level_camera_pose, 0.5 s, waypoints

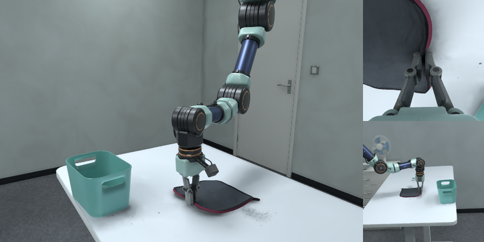R 31 402 743, 4 100 3, -80 6 -60, 5. Base. Camera 420, 0 23 97, 100 0 0
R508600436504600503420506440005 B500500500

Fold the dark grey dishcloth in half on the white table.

R518586443486599490420483443000
